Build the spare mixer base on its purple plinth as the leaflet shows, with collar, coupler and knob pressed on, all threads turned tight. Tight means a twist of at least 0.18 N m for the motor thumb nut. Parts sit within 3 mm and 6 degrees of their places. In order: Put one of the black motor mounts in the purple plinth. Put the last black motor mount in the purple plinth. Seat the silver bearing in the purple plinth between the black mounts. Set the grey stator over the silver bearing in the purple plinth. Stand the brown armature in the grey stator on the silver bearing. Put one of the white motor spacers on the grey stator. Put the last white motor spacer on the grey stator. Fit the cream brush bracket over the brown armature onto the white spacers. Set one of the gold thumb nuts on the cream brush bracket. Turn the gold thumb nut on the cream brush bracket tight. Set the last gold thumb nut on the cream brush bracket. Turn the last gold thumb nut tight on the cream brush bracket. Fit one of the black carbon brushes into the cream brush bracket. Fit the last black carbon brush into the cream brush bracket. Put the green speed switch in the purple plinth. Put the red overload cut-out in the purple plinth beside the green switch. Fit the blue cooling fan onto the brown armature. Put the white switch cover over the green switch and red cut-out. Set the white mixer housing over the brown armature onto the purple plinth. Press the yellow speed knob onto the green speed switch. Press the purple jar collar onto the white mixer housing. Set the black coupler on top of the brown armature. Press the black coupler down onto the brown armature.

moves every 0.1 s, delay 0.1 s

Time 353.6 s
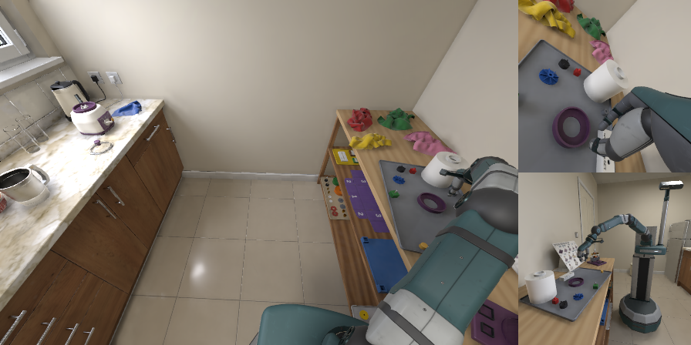C546 R694652369510599494566498575007t515531624i515563625m507544574e608575293

R494503504499496497500t500495500i500505500
R486507509498491494500t500487500i500513500
R481510513497488492500
R478512515497486491500t500492500i500507500
R477512516496485490500
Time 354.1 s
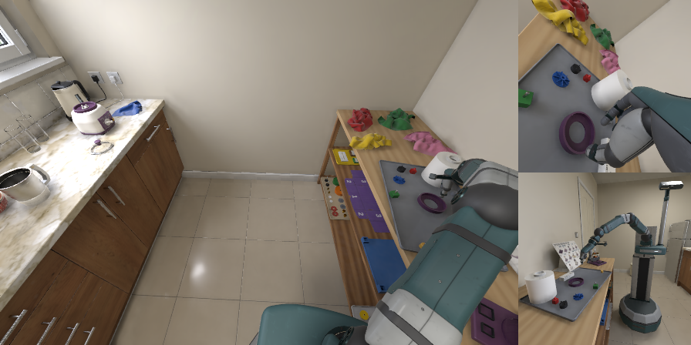C546 R688656373520598493554495584024t515520624i515575625m507544574e605574294

R476513516496485490500
R476514516497485489500
R475513516497485489500
R475513516496485489500
R476513516496485489500
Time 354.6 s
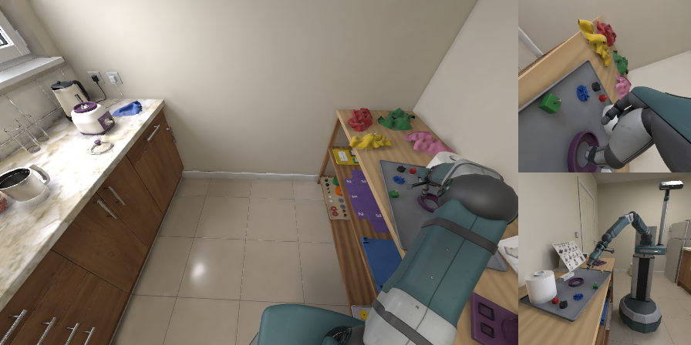C546 R677662381539592495529493595027t515518624i515576625m507544574e600571298

R476514516497486489500
R476514515497486489500
R476515515497487489500
R479515514498488489500
R483516511498490491500
